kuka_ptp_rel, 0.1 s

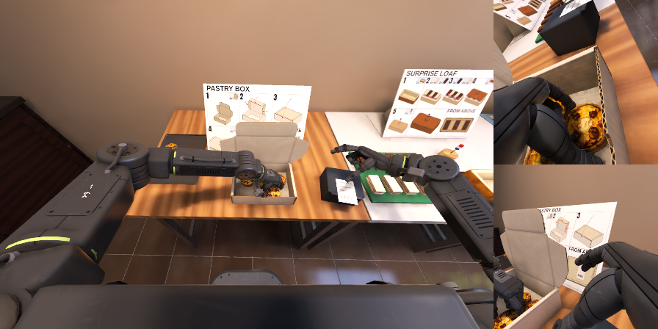R joints -11 60 12 105 121 -54 -15, 442 -301 169, -4 78 -62, 93 25 26, 81, tips 13 -11 103, 20 89 104, 5 90 105, -8 34 56, -18 33 50. L joints 71 18 -102 95 65 -37 21, 428 -99 21, -13 -6 -99, -40 92 0, 46, tips 12 1 105, 13 -79 106, 5 -37 60, -8 -34 53, -18 -34 48. Torso joints 743. Base. Head 0 53. Camera 128 -2 585, 61 0 -80, 0 -100 0

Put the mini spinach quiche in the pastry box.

L: PTP_REL {A1 1.59, A2 0.69, A3 0.93, A4 1.53, A5 1.29, A6 -1.44, A7 0.41}
L: GRIP(46.6)
L: SET_middle({middle_x 0.0, middle_y 0.0, middle_z 0.9})
L: SET_ring({ring_x 0.0, ring_y 0.1, ring_z 1.4})
L: SET_little({little_x 0.4, little_y 0.4, little_z 1.0})
